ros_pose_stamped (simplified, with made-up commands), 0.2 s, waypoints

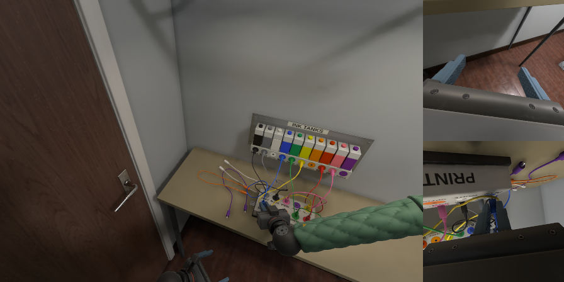R 614 -194 929, 88 13 -46, -16 99 -2, 13. L 417 -6 813, 48 -72 -50, -83 -56 0, 100. Base. Camera 142 1 1674, 76 3 -65, 4 -100 0
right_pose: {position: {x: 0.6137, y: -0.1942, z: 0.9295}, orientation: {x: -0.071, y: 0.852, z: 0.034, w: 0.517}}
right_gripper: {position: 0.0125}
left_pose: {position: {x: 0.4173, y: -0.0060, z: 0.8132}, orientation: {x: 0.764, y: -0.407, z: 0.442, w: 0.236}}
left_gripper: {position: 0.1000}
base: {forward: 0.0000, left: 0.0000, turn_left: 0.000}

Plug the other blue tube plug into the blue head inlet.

right_pose: {position: {x: 0.6218, y: -0.1996, z: 0.9291}, orientation: {x: -0.071, y: 0.853, z: 0.035, w: 0.516}}
right_gripper: {position: 0.0005}
left_pose: {position: {x: 0.4174, y: -0.0061, z: 0.8132}, orientation: {x: 0.764, y: -0.407, z: 0.442, w: 0.236}}
base: {forward: 0.0001, left: 0.0000, turn_left: 0.000}
